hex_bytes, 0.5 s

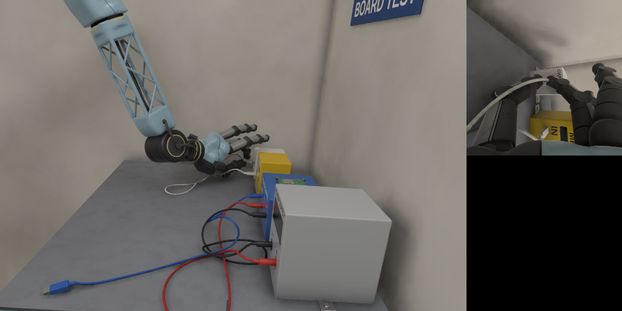R 52 322 1031, 72 27 64, 40 -92 -6, 3, tips 0 -13 176, 30 95 176, 0 13 178, -30 95 176. Camera 378, 2 29 96, 100 -7 0

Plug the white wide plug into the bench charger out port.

81B7E082680F5A77CEFFF800800800800800800800800800800800800
